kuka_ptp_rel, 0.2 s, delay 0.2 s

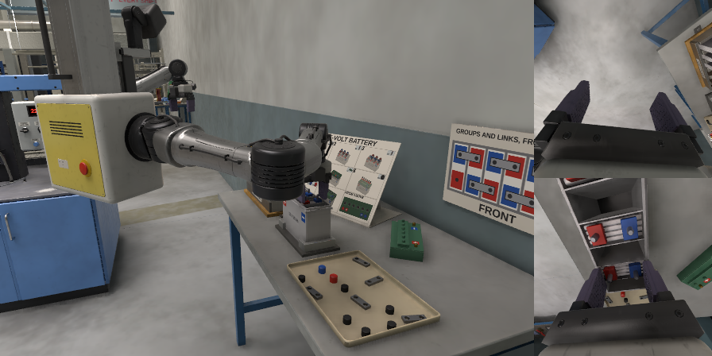R joints 104 105 -103 124 88 -90 -32, 299 -522 155, 3 3 -100, 78 -63 0, 58. L joints 99 39 -71 88 97 -115 52, 548 232 367, 0 0 -100, 0 -100 0, 94. Torso joints 281. Base. Camera -564 -929 477, 81 52 -27, 54 -84 -3

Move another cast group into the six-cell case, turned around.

R: PTP_REL {A1 0.54, A2 -1.62, A3 2.20, A4 0.29, A5 1.75, A6 -2.15, A7 1.92}
R: GRIP(61.7)
L: PTP_REL {A1 0.03, A2 -0.02, A3 -0.01, A4 -0.10, A5 -0.04, A6 -0.01, A7 -0.09}
